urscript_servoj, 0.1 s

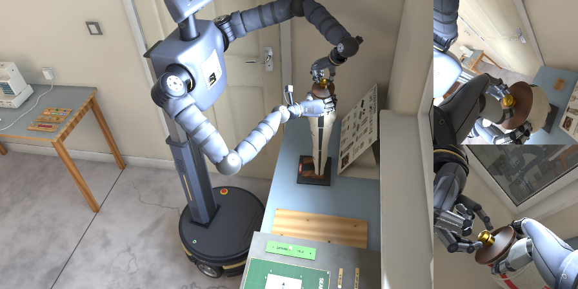R joints 47 16 -78 98 -15 -29 147, 509 190 480, 4 98 -20, 100 -4 0, 85, tips 15 -5 125, 21 94 126, 4 96 126, -12 100 121, -28 105 101. L joints 105 27 -112 74 122 -113 -155, 507 210 539, 0 0 -100, 94 -35 0, 30, tips 16 -25 124, 24 -70 126, 6 -70 126, -10 -43 56, -22 -41 51. Torso joints 864. Base. Camera 831 -1106 1477, -42 61 -68, 88 44 -15
servoj([0.8129, 0.2763, -1.3542, 1.7138, -0.2556, -0.5104, 2.5742]) # right
rq_move(30) # right
set_thumb([0.015, -0.005, 0.125]) # right
set_index([0.021, 0.094, 0.126]) # right
set_middle([0.004, 0.096, 0.126]) # right
set_ring([-0.012, 0.100, 0.121]) # right
set_little([-0.028, 0.105, 0.101]) # right
servoj([1.8259, 0.4646, -1.9530, 1.2969, 2.1303, -1.9798, -2.7060]) # left
rq_move(174) # left
set_thumb([0.016, -0.025, 0.124]) # left
set_index([0.024, -0.070, 0.126]) # left
set_middle([0.006, -0.070, 0.126]) # left
set_ring([-0.010, -0.043, 0.056]) # left
set_little([-0.022, -0.041, 0.051]) # left
set_torso([0.864])
set_base([0.000, 0.000, 0.0000])

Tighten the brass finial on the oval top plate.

servoj([0.8119, 0.2752, -1.3547, 1.7127, -0.2556, -0.5111, 2.5745]) # right
rq_move(69) # right
set_thumb([0.016, 0.028, 0.125]) # right
set_index([0.021, 0.077, 0.127]) # right
set_middle([0.003, 0.087, 0.126]) # right
set_ring([-0.011, 0.093, 0.122]) # right
servoj([1.8224, 0.5237, -1.9651, 1.2422, 2.3009, -1.8837, -2.3895]) # left
rq_move(171) # left
set_thumb([0.015, -0.024, 0.124]) # left
set_index([0.024, -0.071, 0.126]) # left
set_ring([-0.010, -0.041, 0.059]) # left
set_little([-0.022, -0.040, 0.055]) # left
